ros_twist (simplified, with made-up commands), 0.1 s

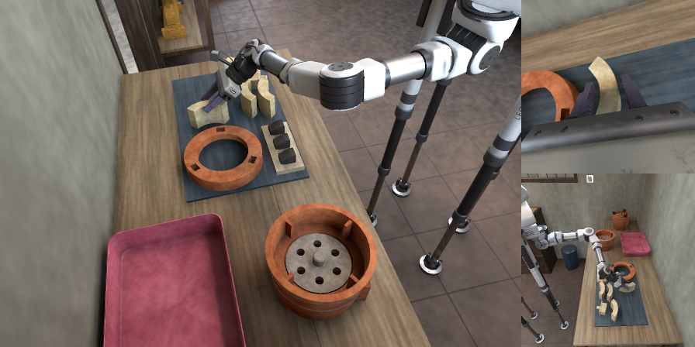R 652 -561 84, 66 -41 -64, -53 -85 0, 46. Base. Camera 1158 250 834, -43 -49 -76, -71 70 -5

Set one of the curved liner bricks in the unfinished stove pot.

twist: {linear: {x: 0.000, y: 0.000, z: 0.000}, angular: {x: 0.00, y: 0.00, z: 0.00}}
gripper: {position: 0.006}
cmd_vel: {linear: {x: 0.000, y: 0.000}, angular: {z: 0.00}}
